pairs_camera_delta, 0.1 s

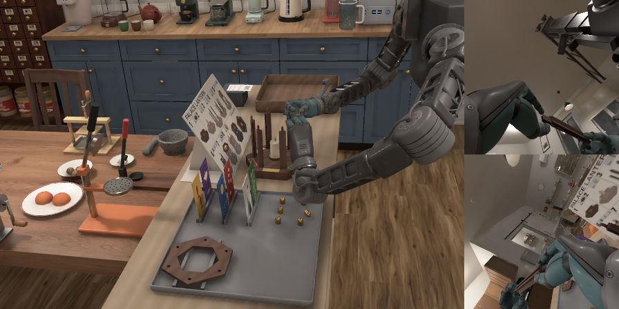R 205 -136 1644, -12 29 -95, -99 2 13, 4, tips 16 37 125, 23 56 125, 7 55 126, -10 43 56. L 185 -89 1495, -16 -47 87, 7 87 48, 11, tips 15 -29 124, 15 -65 125, 6 -43 73, -10 -40 65. Base. Camera 988, -7 -87 -48

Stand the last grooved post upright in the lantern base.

R: position x=+0 y=+0 z=+0 grip=-4 thumb thumb_x=+1 thumb_y=+18 thumb_z=-6 index index_x=-1 index_y=-7 index_z=-3 middle middle_x=-1 middle_y=-10 middle_z=-5 ring ring_x=+0 ring_y=+0 ring_z=+0 | L: position x=-1 y=+1 z=-1 thumb thumb_x=+0 thumb_y=+0 thumb_z=+0 index index_x=+0 index_y=+0 index_z=+0 middle middle_x=+0 middle_y=+0 middle_z=+1 ring ring_x=+0 ring_y=+0 ring_z=+0 | base forward=+0 left=+0 turn_left=+0.0
